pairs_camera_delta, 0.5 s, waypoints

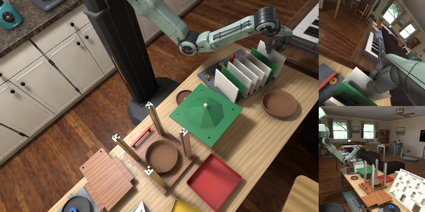R 548 -280 933, 23 54 81, 85 -52 11, 1, tips 19 45 150, 27 65 150, 5 65 149, -17 66 146. Base. Camera 915, -18 -50 -85

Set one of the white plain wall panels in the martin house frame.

position x=-4 y=-11 z=-19 rotation rx=+0.1 ry=-0.4 rz=+0.3 grip=-1 thumb thumb_x=+1 thumb_y=+18 thumb_z=-6 index index_x=-1 index_y=-10 index_z=-4 middle middle_x=+1 middle_y=-9 middle_z=-4 ring ring_x=+0 ring_y=+1 ring_z=+0 | base forward=+0 left=+0 turn_left=+0.0
